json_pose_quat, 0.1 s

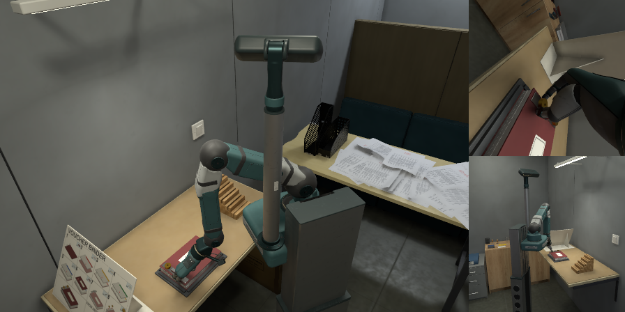R 132 462 65, 42 19 -89, -40 92 1, 10, tips 15 27 124, 16 61 125, 6 44 73. Base. Camera -770 536 1188, 79 -28 -54, -36 -93 -4
{"arm": {"position": [0.132, 0.462, 0.065], "rotation": [0.232, -0.197, 0.951, 0.052], "gripper": 0.010, "thumb": [0.015, 0.027, 0.124], "index": [0.016, 0.061, 0.125], "middle": [0.006, 0.044, 0.073]}, "base": [0.000, 0.000, 0.000]}

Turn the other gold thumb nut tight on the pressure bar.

{"arm": {"position": [0.135, 0.462, 0.066], "rotation": [0.128, -0.081, 0.988, 0.011], "gripper": 0.000, "thumb": [0.018, 0.057, 0.113], "index": [0.020, 0.034, 0.113], "middle": [0.006, 0.044, 0.070]}}
